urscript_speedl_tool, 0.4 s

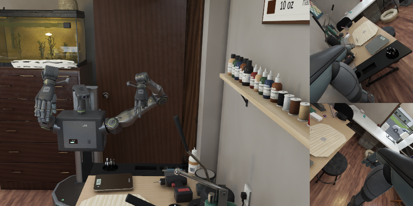R -571 493 1499, 0 100 0, 0 0 -100, 114, tips 18 -13 147, 25 124 148, 5 125 149, -15 125 145, -33 123 122. L -104 584 1856, 0 100 0, 0 0 100, 114, tips 18 2 148, 32 -171 115, 4 -162 138, -11 -41 73, -22 -34 80. Camera 902, 0 27 96, 100 -1 0

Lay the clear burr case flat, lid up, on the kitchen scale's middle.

speedl(in_tool([0.000, 0.000, 0.000, 0.00, 0.00, 0.00]), a=5) # right
rq_move(0) # right
set_thumb([0.000, 0.000, 0.000]) # right
set_index([0.000, 0.000, 0.000]) # right
set_middle([0.000, 0.000, 0.000]) # right
set_ring([0.000, 0.000, 0.000]) # right
set_little([0.000, 0.000, 0.000]) # right
speedl(in_tool([-0.020, -0.022, 0.015, 0.00, 0.00, 0.00]), a=5) # left
rq_move(0) # left
set_thumb([0.000, 0.000, 0.000]) # left
set_index([0.000, 0.006, 0.006]) # left
set_middle([0.000, 0.000, 0.000]) # left
set_ring([-0.001, -0.008, -0.005]) # left
set_little([-0.004, -0.005, -0.013]) # left
